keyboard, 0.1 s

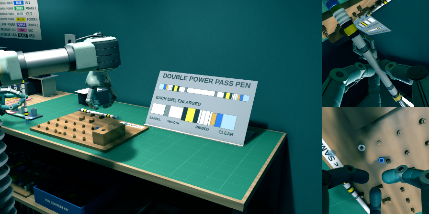R -236 347 1129, 0 100 0, -100 0 -1, 22, tips 0 -19 133, 16 10 133, -16 9 132. L -568 329 1212, 100 -1 1, -1 0 100, 5, tips 0 16 147, 5 -6 143, -6 -6 144. Base. Camera 446, 0 29 96, 100 0 0

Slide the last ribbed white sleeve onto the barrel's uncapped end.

R> d8 f13 s2 x1 L> x5
